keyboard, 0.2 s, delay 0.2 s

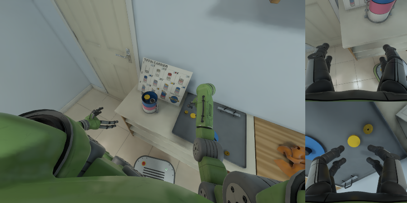R 333 680 378, 16 99 5, -29 0 96, 56, tips 19 -36 147, 18 36 146, -18 35 147, -18 -36 147. L -303 627 299, 39 68 62, 77 13 -62, 126, tips 18 74 147, 18 -74 147, -18 -74 147, -18 74 147. Base. Camera 760, 0 83 56, 100 0 0

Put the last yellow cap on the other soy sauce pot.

-
